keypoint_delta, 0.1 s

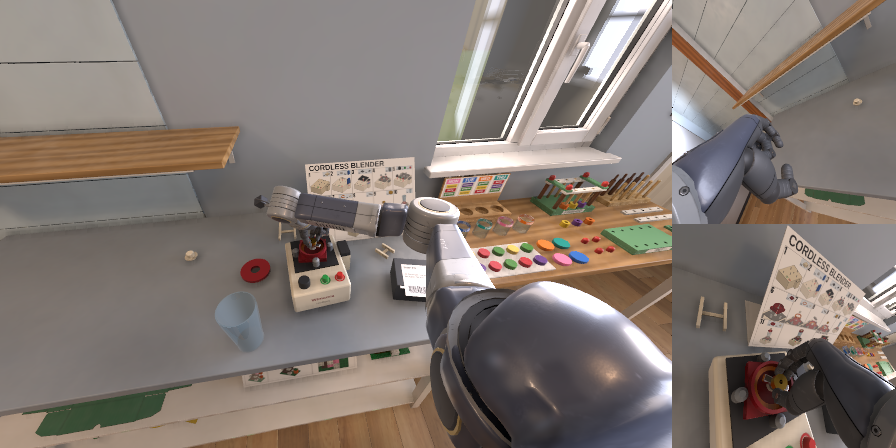R -72 506 534, 0 100 0, 44 0 90, 17, tips 14 30 124, 24 61 126, 7 62 125, -10 43 56, -22 42 51. L -510 321 118, -21 94 27, 57 34 -75, 15, tips 17 -25 106, 17 -68 108, 6 -44 74, -10 -40 66, -21 -39 59. Base. Head -33 39. Camera 655, 0 64 77, 100 0 0

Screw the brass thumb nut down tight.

R499499500505499502496499497t500499500i500501500m500501500r500500500l501499501 L500500500i500500500m500500500r500500500l500500499 B500500500
